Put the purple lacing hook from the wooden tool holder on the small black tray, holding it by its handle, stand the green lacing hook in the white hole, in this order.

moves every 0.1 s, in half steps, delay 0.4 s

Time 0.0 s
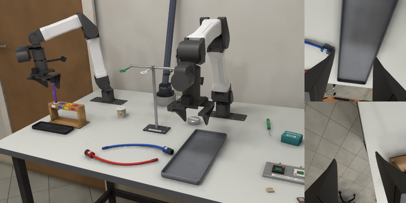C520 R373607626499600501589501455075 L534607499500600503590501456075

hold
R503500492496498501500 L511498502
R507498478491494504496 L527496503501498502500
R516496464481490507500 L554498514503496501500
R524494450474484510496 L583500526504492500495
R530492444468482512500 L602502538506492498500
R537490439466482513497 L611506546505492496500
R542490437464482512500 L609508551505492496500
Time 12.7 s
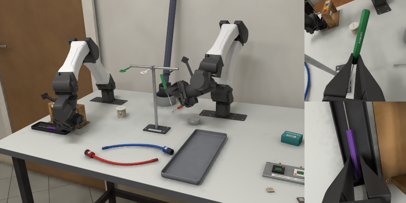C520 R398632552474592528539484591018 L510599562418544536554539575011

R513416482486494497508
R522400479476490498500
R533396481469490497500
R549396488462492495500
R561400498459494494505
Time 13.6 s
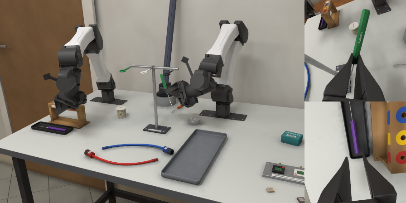C520 R406608548475597506533503594033 L510599562418544536554539575011

R598452550469504475500
R597460553471504475500
R595470558475504473500
R596478562476504471505
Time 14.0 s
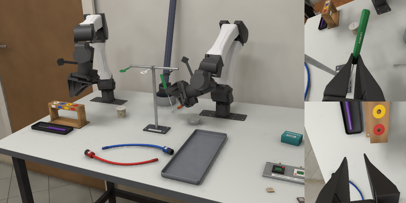C520 R422593553484597482534522592038 L510599562418544536554539575011

R598484561478504470500
R600488561479504467503
R602494554479502467500
R601498545478500470503
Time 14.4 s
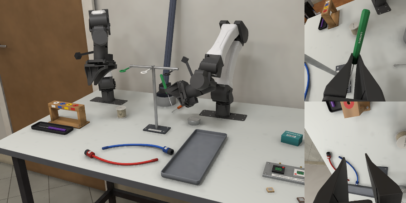C520 R440586563499594466540532586043 L510599562418544536554539575011

R608502532478498470500
R611504518475496469503
R615508505476492471500
R615510499477492472500
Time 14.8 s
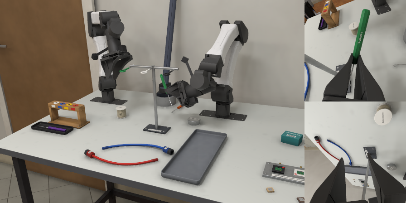C520 R459584574517586453549534580049 L510599562418544536554539575011

R614508495477492472500
R605508495480492475503
R584510496485494482500
R558512500491496488500
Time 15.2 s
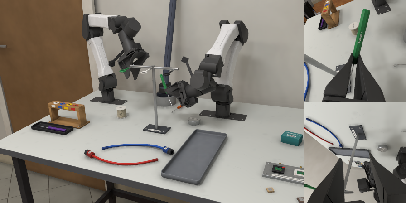C520 R481585577535573441553536577052 L510599562418544536554539575011

R530510501
hold
hold
hold
